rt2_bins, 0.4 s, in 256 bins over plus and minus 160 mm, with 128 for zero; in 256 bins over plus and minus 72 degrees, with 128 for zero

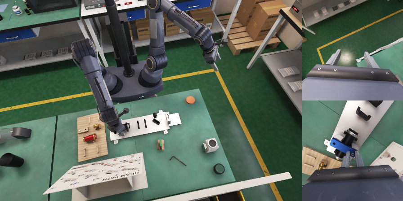R 429 -107 88, 0 -1 -100, 81 59 -1, 16. L 204 540 254, 21 50 -84, 86 -50 -8, 74. Base. Camera 820 74 1049, -50 4 -87, 18 98 -6

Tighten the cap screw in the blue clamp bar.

0 128 128 128 128 128 208 255 128 128 128 128 128 128 83 128 128 128
